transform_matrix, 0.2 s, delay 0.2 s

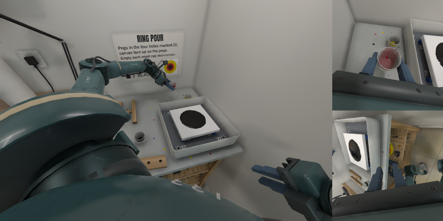R 350 -41 156, 25 54 -80, -12 -80 -58, 26. L 563 512 116, 58 -46 -67, -62 -78 0, 45. Base. Head 47 42. Camera 86 61 492, 51 54 -67, 73 -68 0
right matrix: 0.960 -0.123 0.253 0.350 -0.245 -0.805 0.540 -0.041 0.137 -0.581 -0.803 0.156; gripper: 0.026
left matrix: 0.530 -0.620 0.578 0.563 -0.417 -0.784 -0.459 0.512 0.738 0.002 -0.675 0.116; gripper: 0.045
base: 0.000 0.000 0.000
head: 0.819 0.736

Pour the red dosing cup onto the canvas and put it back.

right matrix: 0.960 -0.123 0.252 0.350 -0.245 -0.805 0.540 -0.041 0.137 -0.580 -0.803 0.156
left matrix: 0.511 -0.573 0.640 0.571 -0.356 -0.820 -0.449 0.529 0.782 0.002 -0.623 0.049; gripper: 0.043
